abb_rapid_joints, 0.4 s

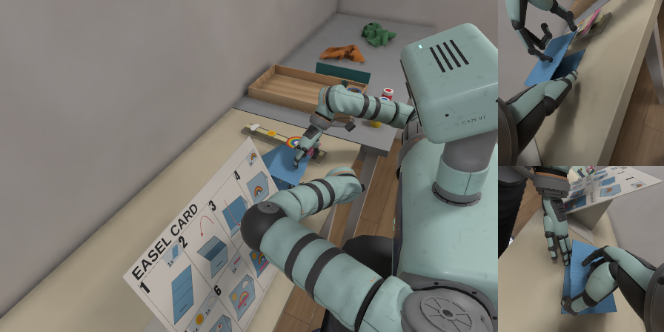R joints -10 66 26 130 120 -90 -3, 333 -340 67, 0 0 -100, 56 83 0, 44, tips 13 0 101, 13 78 102, 5 37 63. L joints 99 -5 -91 96 68 -89 122, 289 -232 -11, 1 0 -100, -79 61 -1, 25, tips 46 -87 62, 22 -120 82, 4 -129 85. Torso joints 211. Base. Camera 241 473 737, 24 -72 -65, -95 -32 0
T_ROB_R: MoveAbsJ [-10.0,65.8,25.6,130.3,120.3,-89.9,-2.7], vmax, fine, tool0;
T_ROB_R: g_MoveTo 44.5;
T_ROB_R: Set_thumb [12.6,0.4,101.1];
T_ROB_R: Set_index [12.5,78.3,101.6];
T_ROB_R: Set_middle [5.0,36.7,62.7];
T_ROB_L: MoveAbsJ [99.1,-5.4,-91.1,96.0,68.1,-89.1,121.7], vmax, fine, tool0;
T_ROB_L: g_MoveTo 24.7;
T_ROB_L: Set_thumb [46.4,-87.3,62.0];
T_ROB_L: Set_index [22.2,-120.1,81.9];
T_ROB_L: Set_middle [3.6,-129.1,85.2];
Set_torso [211.2];
Set_base [0.0,0.0,0.0];

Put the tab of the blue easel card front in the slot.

T_ROB_R: MoveAbsJ [-4.0,66.6,19.4,124.1,122.9,-91.6,-10.0], vmax, fine, tool0;
T_ROB_R: g_MoveTo 44.4;
T_ROB_R: Set_thumb [12.8,0.7,101.0];
T_ROB_R: Set_index [13.5,78.3,101.6];
T_ROB_R: Set_middle [5.1,36.7,62.8];
T_ROB_L: MoveAbsJ [98.5,-5.6,-90.9,93.8,71.2,-87.7,119.3], vmax, fine, tool0;
T_ROB_L: g_MoveTo 10.2;
T_ROB_L: Set_thumb [46.0,-87.4,62.2];
T_ROB_L: Set_index [21.4,-120.1,82.0];
T_ROB_L: Set_middle [-1.4,-102.6,104.8];
